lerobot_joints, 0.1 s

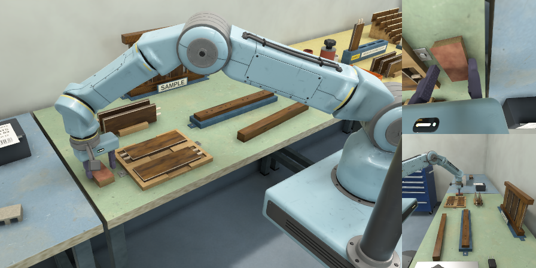R joints -49 66 -4 61 -12 63 24, 517 488 26, 0 0 -100, -6 100 0, 54. Torso joints 536. Base. Camera -206 688 592, 67 -51 -53, -59 -81 2
{"j1.pos": -48.7, "j2.pos": 65.6, "j3.pos": -4.2, "j4.pos": 60.9, "j5.pos": -11.9, "j6.pos": 62.8, "j7.pos": 23.5, "grip.pos": 75, "t1.pos": 536.1, "forward.pos": 0.0, "left.pos": 0.0, "turn_left.pos": 0.0}

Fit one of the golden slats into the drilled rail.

{"j1.pos": -49.6, "j2.pos": 63.7, "j3.pos": -5.7, "j4.pos": 61.1, "j5.pos": -11.8, "j6.pos": 64.5, "j7.pos": 26.6, "grip.pos": 79, "t1.pos": 536.1, "forward.pos": 0.0, "left.pos": -0.1, "turn_left.pos": 0.0}
